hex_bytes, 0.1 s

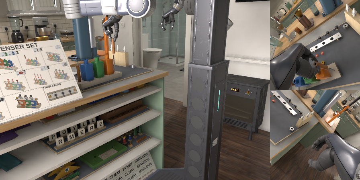R 219 101 1599, 0 100 0, -87 0 49, 34, tips 15 22 124, 24 72 126, 6 71 125, -10 40 66, -21 39 59. L -134 134 1342, 0 100 0, 83 0 -56, 4, tips 15 -33 124, 16 -57 125, 6 -45 63, -10 -42 56, -22 -42 51. Base. Camera 1247, -1 32 95, 100 3 0

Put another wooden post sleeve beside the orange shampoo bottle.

800800800800800800A428008008008008008008008008008008008008008008008047FD81D800800800FFF800800800800800800800800800800800800800800800800800800
